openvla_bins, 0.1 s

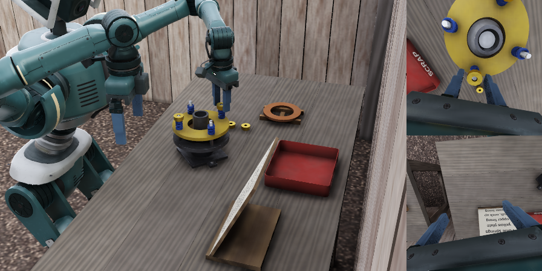R -154 -25 1125, 2 86 51, 18 -50 85, 110. L 55 -93 1606, 2 86 51, -54 -42 73, 41. Base. Camera 898, -3 -86 -51

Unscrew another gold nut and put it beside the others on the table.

128 128 128 128 128 128 255 128 128 128 129 165 150 95 128 128 128
